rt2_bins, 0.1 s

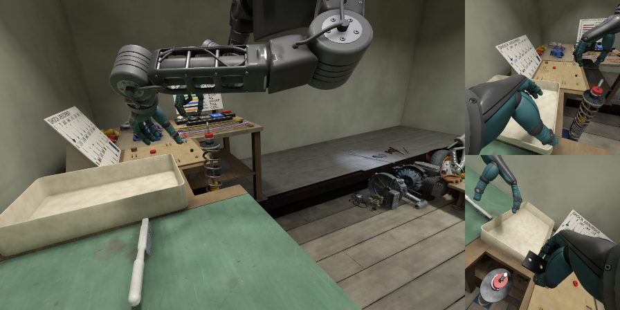R 360 -73 1058, 0 0 -100, 100 0 0, 34, tips 15 22 124, 24 70 125, 6 71 125, -10 43 56. L 480 128 1032, -43 -25 -87, -51 86 0, 91, tips 15 6 124, 21 -99 125, 4 -100 125, -13 -99 121. Base. Camera 517 737 1182, -33 -88 -35, -93 37 -7

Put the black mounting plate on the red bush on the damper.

0 120 139 127 128 128 128 205 128 128 128 128 128 128 128 128 128 128 128 128 128 128 128 128 128 128 14 128 128 128 128 128 128 128 128 128 128 128 128 128 128 128
